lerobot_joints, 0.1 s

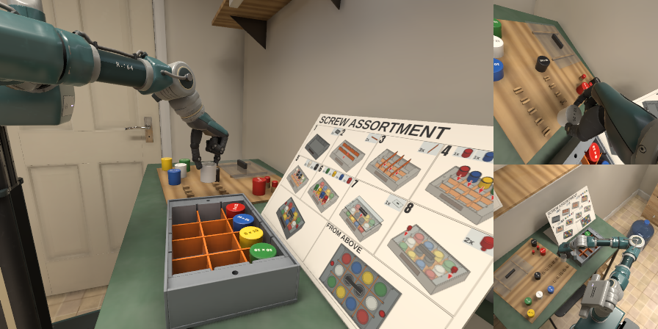R joints 52 87 -57 124 75 -52 18, 453 -282 1009, -2 0 -100, 93 38 -2, 24, tips 15 20 124, 15 73 126, 6 44 63, -10 43 56, -22 42 50. Torso joints 741. Base. Camera 284 -881 1162, 42 88 -25, 91 -42 3
{"j1.pos": 52.1, "j2.pos": 86.8, "j3.pos": -57.5, "j4.pos": 123.5, "j5.pos": 75.0, "j6.pos": -51.9, "j7.pos": 17.8, "grip.pos": 25, "thumb_x.pos": 15.5, "thumb_y.pos": 20.1, "thumb_z.pos": 124.3, "index_x.pos": 15.3, "index_y.pos": 73.4, "index_z.pos": 125.6, "middle_x.pos": 6.2, "middle_y.pos": 44.5, "middle_z.pos": 63.1, "ring_x.pos": -10.0, "ring_y.pos": 43.2, "ring_z.pos": 55.5, "little_x.pos": -21.9, "little_y.pos": 41.8, "little_z.pos": 50.4, "t1.pos": 741.0, "forward.pos": 0.0, "left.pos": 0.0, "turn_left.pos": 0.0}

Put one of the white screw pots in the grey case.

{"j1.pos": 49.9, "j2.pos": 94.9, "j3.pos": -58.3, "j4.pos": 119.4, "j5.pos": 86.0, "j6.pos": -45.4, "j7.pos": 4.6, "grip.pos": 9, "thumb_x.pos": 16.3, "thumb_y.pos": 32.1, "thumb_z.pos": 122.3, "index_x.pos": 16.5, "index_y.pos": 61.0, "index_z.pos": 123.6, "middle_x.pos": 6.2, "middle_y.pos": 44.5, "middle_z.pos": 63.0, "ring_x.pos": -10.1, "ring_y.pos": 43.5, "ring_z.pos": 55.4, "little_x.pos": -21.5, "little_y.pos": 41.8, "little_z.pos": 50.4, "t1.pos": 741.1, "forward.pos": 0.0, "left.pos": 0.0, "turn_left.pos": 0.0}
